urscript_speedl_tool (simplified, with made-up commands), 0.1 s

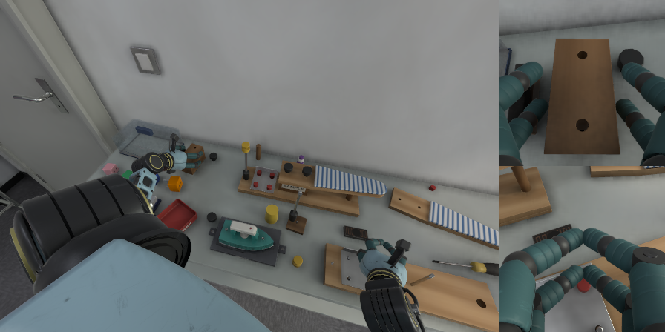R 333 562 206, 46 58 67, 83 -1 -56, 0, tips 19 -5 131, 19 8 131, -19 8 130, -19 -6 130. L -230 612 592, 32 57 76, 92 0 -39, 64, tips 19 40 131, 19 -40 131, -19 -40 131, -19 40 131. Base. Head 43 49. Camera 1472, 0 75 66, 100 0 0

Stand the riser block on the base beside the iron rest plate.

right: speedl(in_tool([0.000, 0.000, 0.000, 0.00, 0.00, 0.00]), a=5)
right: rq_move(255)
right: set_thumb([0.000, 0.000, 0.000])
right: set_index([0.000, 0.000, 0.000])
right: set_middle([0.000, 0.000, 0.000])
right: set_ring([0.000, 0.000, 0.000])
left: speedl(in_tool([-0.025, -0.005, 0.011, 0.00, 0.00, 0.00]), a=5)
left: rq_move(120)
left: set_thumb([0.000, -0.052, 0.000])
left: set_index([0.000, 0.054, 0.000])
left: set_middle([0.000, 0.054, 0.000])
left: set_ring([0.000, -0.054, 0.000])
set_base([0.000, 0.000, 0.00])
set_head([0.00, 0.00])
